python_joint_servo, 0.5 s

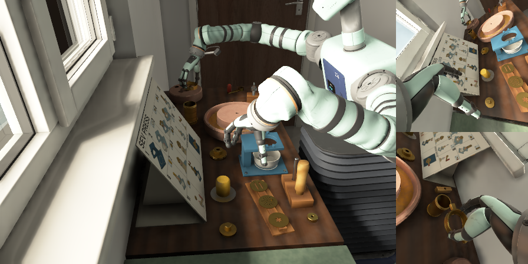R joints 90 69 -59 87 114 -71 16, 650 -218 141, 1 0 -100, 76 65 1, 52, tips 12 8 105, 18 72 105, 4 74 105. L joints 66 91 -20 73 155 -114 -8, 531 454 251, 0 0 -100, -58 82 0, 81, tips 13 10 103, 18 -89 104, 3 -90 105. Torso joints 129. Base. Camera 639 1037 661, 0 -86 -52, -100 4 -5
right.servo_j([1.579, 1.212, -1.037, 1.510, 1.987, -1.232, 0.283])
right.gripper.move(0.052)
right.move_thumb(0.012, 0.008, 0.105)
right.move_index(0.018, 0.072, 0.105)
right.move_middle(0.004, 0.074, 0.105)
left.servo_j([1.159, 1.596, -0.341, 1.273, 2.699, -1.992, -0.142])
left.gripper.move(0.081)
left.move_thumb(0.013, 0.010, 0.103)
left.move_index(0.018, -0.089, 0.104)
left.move_middle(0.003, -0.090, 0.105)
torso.move(0.129)
base.move(0.000, 0.000, 0.000)

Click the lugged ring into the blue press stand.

right.servo_j([1.469, 1.561, -0.906, 1.842, 2.260, -1.269, 0.140])
right.gripper.move(0.038)
right.move_thumb(0.015, 0.028, 0.102)
right.move_index(0.017, 0.060, 0.104)
right.move_middle(0.004, 0.067, 0.104)
left.servo_j([1.160, 1.595, -0.342, 1.273, 2.697, -1.993, -0.141])
